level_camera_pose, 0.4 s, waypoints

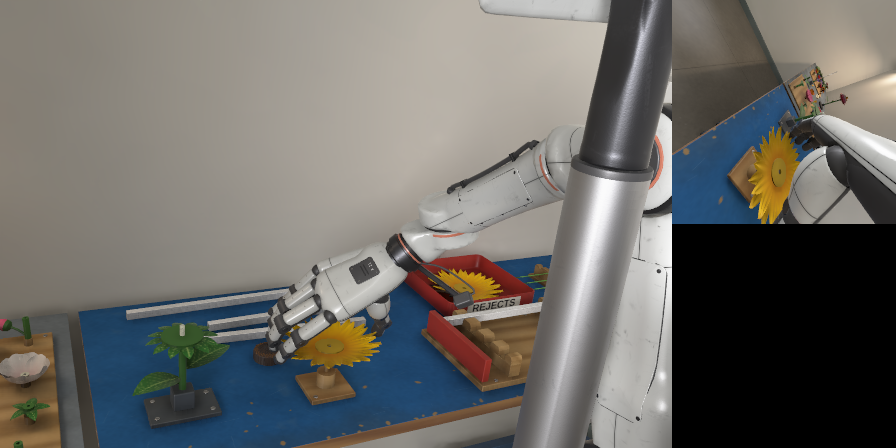R 36 568 967, -21 89 40, -87 1 -49, 136, tips 22 -25 169, 30 163 168, 6 163 169, -18 159 167, -40 154 142. Base. Camera 659, 3 35 94, 100 -8 0
R509642492479589540413501451136t500500500i500500500m500500500r500500500l500500500 B500500500

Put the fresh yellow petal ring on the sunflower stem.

R506623490473588539418501443136t500506502i499494503m500497501r500501500l500502498
